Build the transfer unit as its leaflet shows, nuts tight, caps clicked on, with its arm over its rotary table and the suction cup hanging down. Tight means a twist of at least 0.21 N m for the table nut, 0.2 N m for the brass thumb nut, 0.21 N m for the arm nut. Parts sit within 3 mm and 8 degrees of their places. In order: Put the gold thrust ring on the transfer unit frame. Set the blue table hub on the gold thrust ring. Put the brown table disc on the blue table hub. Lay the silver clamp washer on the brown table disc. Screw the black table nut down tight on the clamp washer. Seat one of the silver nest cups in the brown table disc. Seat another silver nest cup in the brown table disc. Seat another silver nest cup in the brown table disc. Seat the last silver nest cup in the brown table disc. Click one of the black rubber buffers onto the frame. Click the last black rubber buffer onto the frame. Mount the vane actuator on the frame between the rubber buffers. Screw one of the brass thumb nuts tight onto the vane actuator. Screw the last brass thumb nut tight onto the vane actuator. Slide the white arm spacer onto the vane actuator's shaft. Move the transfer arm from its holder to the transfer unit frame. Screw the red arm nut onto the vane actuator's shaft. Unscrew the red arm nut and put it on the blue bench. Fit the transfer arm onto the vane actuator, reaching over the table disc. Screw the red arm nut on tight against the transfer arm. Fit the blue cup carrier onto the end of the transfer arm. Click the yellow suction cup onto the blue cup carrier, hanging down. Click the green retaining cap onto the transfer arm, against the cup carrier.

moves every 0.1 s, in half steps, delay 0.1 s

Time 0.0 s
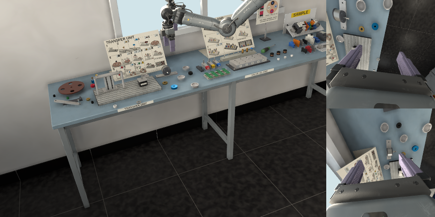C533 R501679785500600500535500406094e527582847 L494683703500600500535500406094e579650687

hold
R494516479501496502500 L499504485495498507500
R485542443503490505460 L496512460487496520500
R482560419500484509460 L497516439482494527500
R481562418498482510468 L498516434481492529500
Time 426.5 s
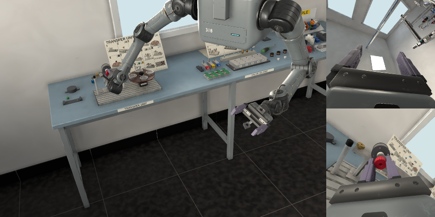C533 R392716704465500594560423522031e461646680 L560664476435472430559540430094e652671586

R496500511
R496500511
R496500509
R498500505
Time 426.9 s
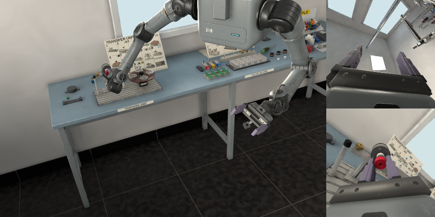C533 R391716706465500594560423522031e461646681 L560664476435472430559540430094e652671586

hold
hold
R497502504483500542500
R497502504467500586500
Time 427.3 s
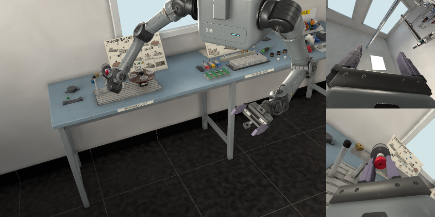C533 R391716706465500594563426524031e461646681 L560664476435472430559540430094e652671586

R497502504463500601500
R497502504461500602500
R497502504461498602500
R497502504461498602500e504518485
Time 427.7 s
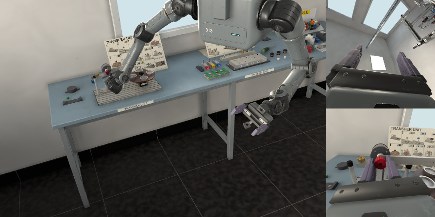C533 R391716706465500594594497535031e461647680 L560664476435472430559540430094e652671586

R496502504461500602500
R496502504461500602500
R496502504462498604500
R496500504460498605500
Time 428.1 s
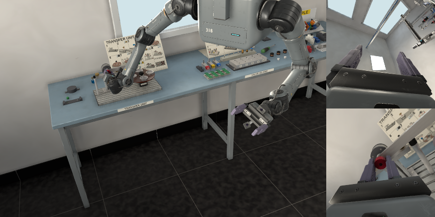C533 R391716706465500594566571524031e462652676 L560664476435472430559540430094e652671586

R496500504460498603500
R495500503461498602500
R495500503461498602500
R495500503462498604500
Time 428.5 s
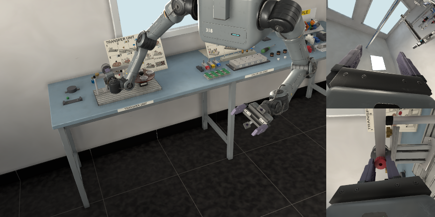C533 R391716706465500594496600498031e465658670 L560664476435472430559540430094e652671586

R495500503462498604500
R496500504462498604500
R496498504462500604500
R496498502461500602500
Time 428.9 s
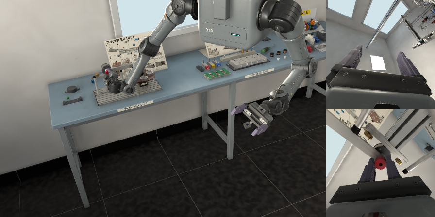C533 R391716706465500594428564473031e468664662 L560664476435472430559540430094e652671586

R496498502461500602500e508512480
R497498504462500604500
R497498504462500604500
R497498504463500601500
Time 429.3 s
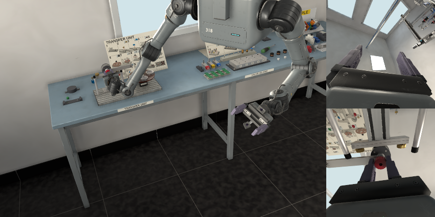C533 R391716706465500594407486465031e470667657 L560664476435472430559540430094e652671586

R497498504463500601500e502506486
R497498504463500601500
R497498504463500601500
R497500504465500596510
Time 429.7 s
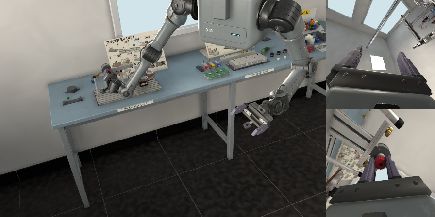C533 R391716706465501594446418480031e471669654 L560664476435472430559540430094e652671586

R497500504478500560508
hold
hold
hold
